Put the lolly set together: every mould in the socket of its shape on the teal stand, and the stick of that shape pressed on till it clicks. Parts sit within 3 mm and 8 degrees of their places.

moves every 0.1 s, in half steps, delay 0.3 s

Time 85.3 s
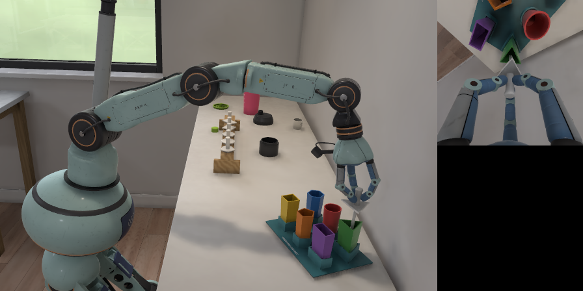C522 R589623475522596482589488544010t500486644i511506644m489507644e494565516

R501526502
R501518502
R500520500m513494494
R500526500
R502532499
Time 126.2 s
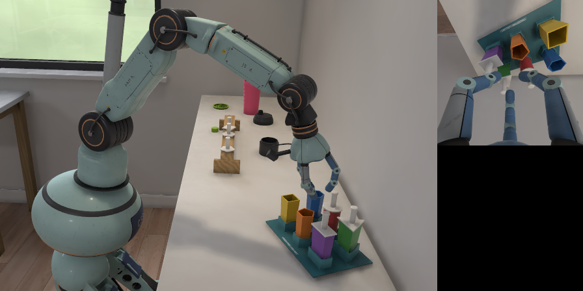C522 R565621485530596498552486584036t500474647i522513647m478513646e474531523

R468504600504486499500
R468504602503486497500
R468504602503486497500
R468504602504484499500
R469504604504484499500
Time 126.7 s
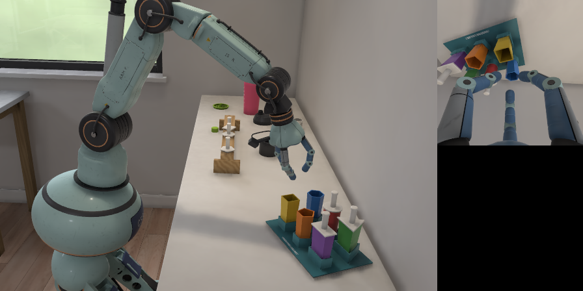C522 R555622513532595503539484591036t500474647i522513647m477513646e463523534

R468504602502486499500
R467504603502486499500
R468504602503486497500
R468504602504486499500
R468504602504484499500
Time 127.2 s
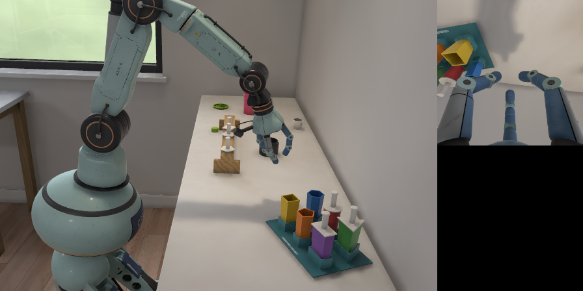C522 R546624542533594509526482595036t500474647i522513647m477513646e453518541

R468506602501484497500
R469504604501486497500
R469504604504486499500
R469504604504486499500
R469504604503486497500
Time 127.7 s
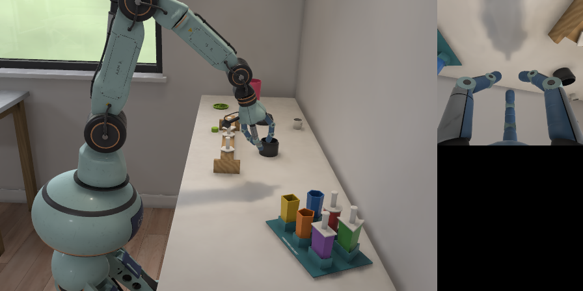C522 R538625570534593515512480597036t500474647i522513647m477513646e448517544

R467506605501486497500
R468506602501486497500
R469504604503484497500
R468506602504486499500
R467506605501486497500
